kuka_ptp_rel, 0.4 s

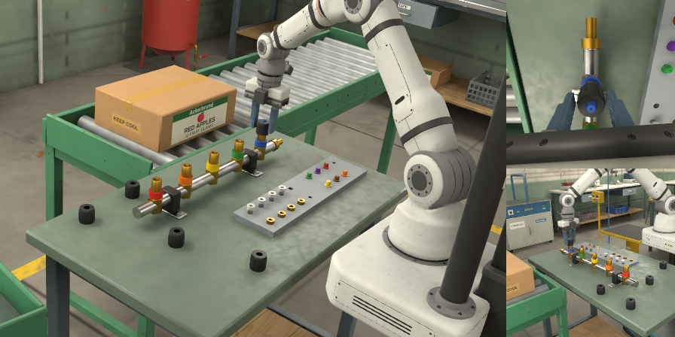R joints 18 41 88 0 51 -116, 635 -182 119, 0 0 -100, -99 -16 0, 43. Torso joints 520. Base. Camera -378 1245 866, 52 -73 -45, -77 -63 12

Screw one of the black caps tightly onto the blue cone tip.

PTP_REL {A1 0.01, A2 -0.14, A3 0.13, A4 -0.01, A5 0.04, A6 -0.28}
GRIP(19.7)
